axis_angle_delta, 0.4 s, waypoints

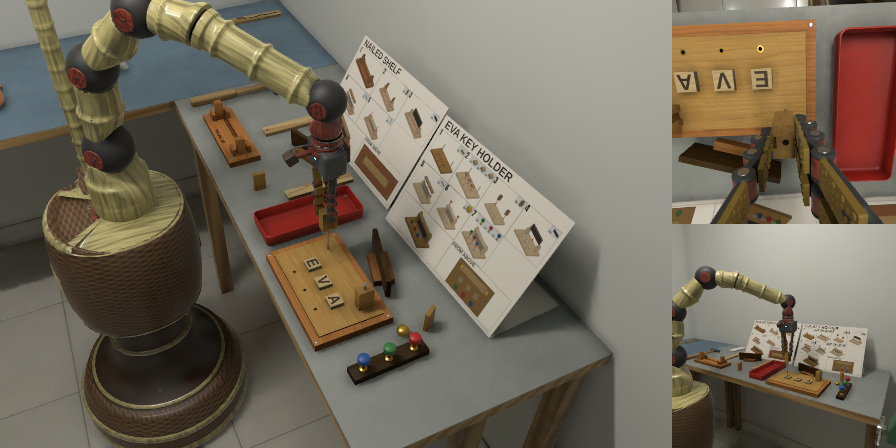R 433 -430 147, 0 0 -100, 0 100 0, 21. Base. Camera 14 -1397 1073, 30 67 -68, 91 -42 0

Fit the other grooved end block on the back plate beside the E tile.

position: 0.1 0.0 -0.8; gripper: 0.0
base: 0.0 0.0 0.0
